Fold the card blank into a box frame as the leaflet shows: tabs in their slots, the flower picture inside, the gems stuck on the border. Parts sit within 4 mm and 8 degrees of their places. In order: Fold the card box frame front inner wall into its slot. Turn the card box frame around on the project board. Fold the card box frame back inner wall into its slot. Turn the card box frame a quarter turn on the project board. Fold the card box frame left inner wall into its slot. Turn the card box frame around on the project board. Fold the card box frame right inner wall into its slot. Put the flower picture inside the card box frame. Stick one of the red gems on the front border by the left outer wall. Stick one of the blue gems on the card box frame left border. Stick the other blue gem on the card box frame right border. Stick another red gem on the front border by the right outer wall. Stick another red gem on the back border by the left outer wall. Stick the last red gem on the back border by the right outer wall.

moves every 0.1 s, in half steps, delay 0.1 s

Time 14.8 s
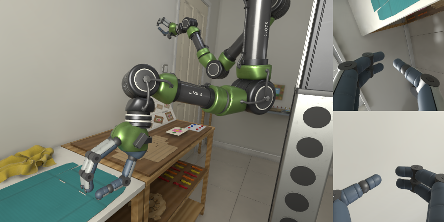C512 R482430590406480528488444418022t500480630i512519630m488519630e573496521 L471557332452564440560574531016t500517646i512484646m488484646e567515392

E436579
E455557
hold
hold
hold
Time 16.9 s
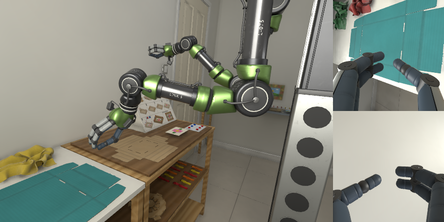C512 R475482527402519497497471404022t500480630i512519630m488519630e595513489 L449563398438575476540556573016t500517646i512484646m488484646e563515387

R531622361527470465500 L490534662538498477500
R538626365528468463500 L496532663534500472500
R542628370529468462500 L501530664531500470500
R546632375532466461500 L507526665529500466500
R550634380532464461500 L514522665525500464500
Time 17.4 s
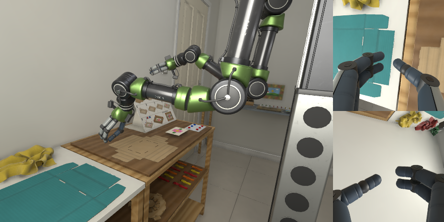C512 R481508499413546483513489401022t500480630i512519630m488519630e610515482 L447570432453588495546529584016t500517646i512484646m488484646e549515390

R554638385535464460500 L521516665522500462500
R558640390536462459500 L530510663518500460500
R563642396538460458500 L537504663515502457500
R569644402538460458500 L543502660513502456500
R576646409543458458500 L552498658510502454500
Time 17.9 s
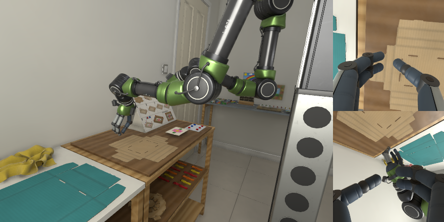C512 R493538476435573479538507408022t500480630i512519630m488519630e619516481 L453573465479597507551505586016t500517646i512484646m488484646e532512401

R581648416546456458500 L556502651509502456500
R588650423549454455500 L554530624506502464500
R591648430551452457500 L547566591504502472500
R594644441554452459500 L534592552
R591640453552454462500 L519596522
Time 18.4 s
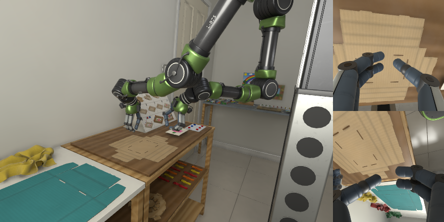C512 R510569460466594492568519429022t500480630i512519630m488519630e622515483 L463580492505599511551487585016t500517646i512484646m488484646e517502418

R574626469541464472500 L510570504
R552608481529474480500
R530572490
R515538495 L504502498
hold
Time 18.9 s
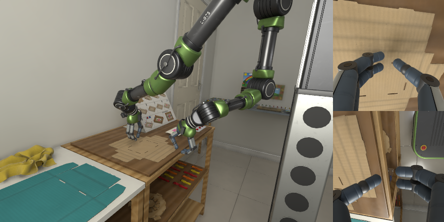C512 R523592455482598511584521450022t500480630i512519630m488519630e619516483 L465591493507599512551486585016t500517646i512484646m488484646e510495425

hold
R502500501
hold
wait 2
L504496498
R500500500 L505496496
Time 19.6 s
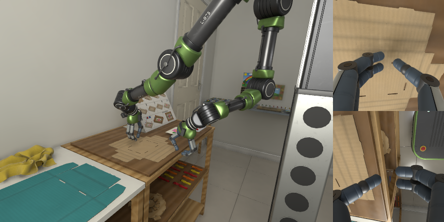C512 R523593455482598510584521450022t500480630i512519630m488519630e618516483 L465591493507599512551486585016t500517646i512484646m488484646e510495425

hold
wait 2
R503500499
hold
L500504500
R500500500 L497514498
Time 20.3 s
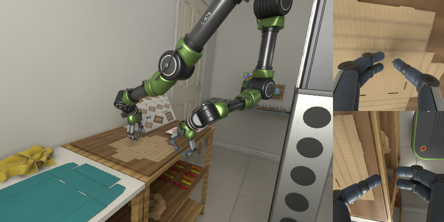C512 R523593455482598510584521450022t500480630i512519630m488519630e618516483 L465591493507599512551486585016t500517646i512484646m488484646e511496424

R498500499 L496522500
R497502498 L497524498
L502518497
R498502499 L510510492
L524506484
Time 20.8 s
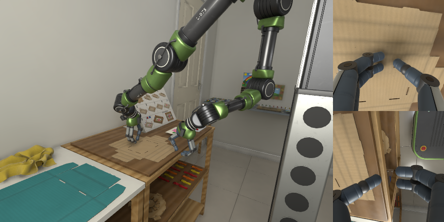C512 R522594455482598510584521450022t500480630i512519630m488519630e618516482 L464595493507599512551486585015t500517646i512485646m488485646e504488429

L538506477
R500500500 L552504469
L560504465i500497502m500497502
L559504466i500496502m500496502
L550504470
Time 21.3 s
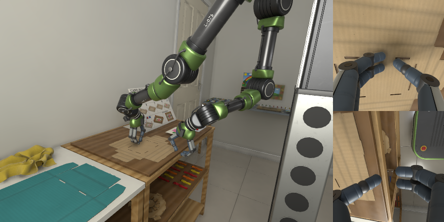C512 R522594455482598510584521450022t500480630i512519630m488519630e617516482 L470595490507599512551486585013t500517646i512486645m488486645e516500420

L537504479i500496502m500495502
L523504486i500495502
Lm500495502
Li500495502m500495502
hold
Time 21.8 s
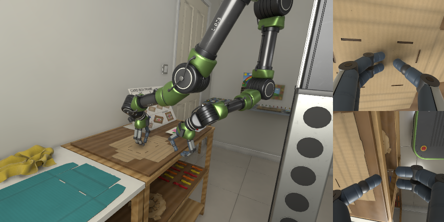C512 R522594455482598510584521450022t500480630i512519630m488519630e617516482 L476595486506599512551486585015t500517646i512485646m488485646e524506414

Li500495502m500495502
L508504495m500494502
L505494496i500494502
L500484500499494497500
L485478502497472489500
R499500502t500503500i500497500m500497500 L469478504494444480500i500500499m500501500
R481504512t500503499i500498500m500498500 L454484506490416470500i500503499m500503499
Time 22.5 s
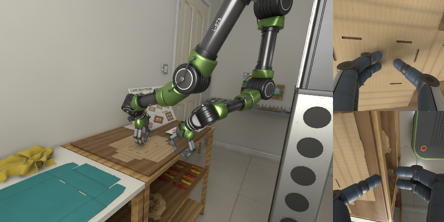C512 R522594455482598510584521450022t500480630i512519630m488519630e617516482 L475593486508599512547486587020t500517646i512480648m488480648e524506414

R459508524499498497500t500502500i500497500m500497500 L445490508487400464500i500504499m500504499
R444510533t500503498i500498499m500498499 L444498510488398462500i500503499m500503499
R439512537t500500501i500500501m500500501 L451506507490408468500
R454516528498500496500i500500501m500500501 L466514505495436478500
R473520516t500499501i500500501m500500501 L485518502498466489500
